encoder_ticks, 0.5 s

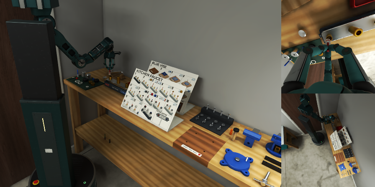R joints 55 29 93 30 -95 138, 402 -361 166, 0 0 -100, -100 5 0, 2, tips 0 -10 152, 8 5 152, -8 4 152. Torso joints 833. Base. Camera -1285 -526 791, 89 -6 -45, -4 -100 5
2671,2382,3106,2395,972,3619,2,0,-10,152,8,5,152,-8,4,152,833,0,0,2048

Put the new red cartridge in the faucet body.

2678,2384,3095,2396,977,3608,2,0,4,144,-10,-6,140,11,-6,139,833,0,0,2048
